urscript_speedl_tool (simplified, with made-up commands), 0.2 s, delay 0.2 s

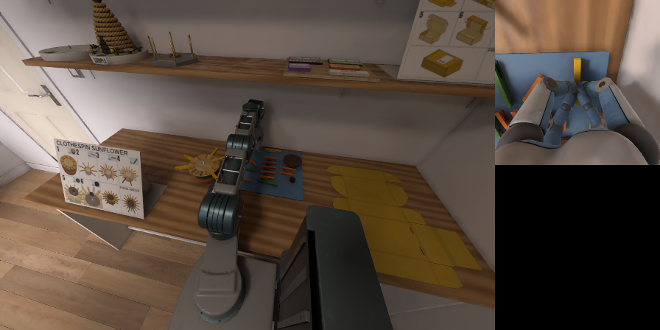R 41 626 800, 1 100 1, 85 -1 53, 8, tips 0 -14 157, 13 0 158, 0 13 158, -15 0 158. Base. Head -78 44. Camera 675, 0 69 72, 100 0 0

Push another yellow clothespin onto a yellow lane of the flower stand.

speedl(in_tool([0.031, -0.150, -0.090, 0.00, 0.01, -0.43]), a=5)
rq_move(255)
set_thumb([0.000, 0.000, 0.000])
set_index([0.000, 0.000, 0.000])
set_middle([0.000, 0.000, 0.000])
set_ring([0.000, 0.000, 0.000])
set_base([0.000, 0.000, 0.00])
set_head([0.00, 0.00])
